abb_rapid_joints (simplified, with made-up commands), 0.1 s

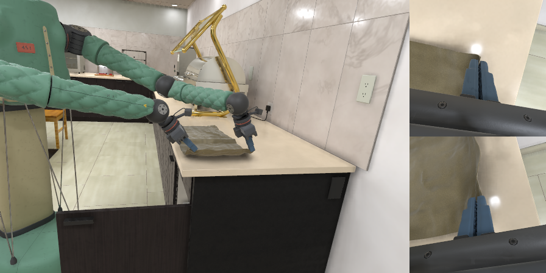R joints 77 17 -97 83 57 -35 -145, 909 186 924, 45 56 -70, 73 -68 -7, 2. L joints 65 24 -58 52 33 -85 -112, 1084 362 923, 26 36 -90, 73 -68 -7, 2. Torso joints 766. Camera 1428 -616 1248, -49 83 -28, 85 53 8
T_ROB_R: MoveAbsJ [76.7,17.3,-96.5,82.8,57.1,-35.0,-145.4], v10, fine, tool0;
T_ROB_R: g_MoveTo 1.8;
T_ROB_L: MoveAbsJ [65.5,24.0,-57.7,52.0,33.4,-85.1,-112.5], v10, fine, tool0;
T_ROB_L: g_MoveTo 1.8;
Set_torso [766.0];

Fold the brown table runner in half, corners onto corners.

T_ROB_R: MoveAbsJ [76.8,17.3,-96.5,83.1,56.8,-35.4,-145.0], v20, fine, tool0;
T_ROB_R: g_MoveTo 0.9;
T_ROB_L: MoveAbsJ [65.6,24.6,-58.1,52.8,34.0,-85.3,-112.2], v40, fine, tool0;
T_ROB_L: g_MoveTo 0.5;
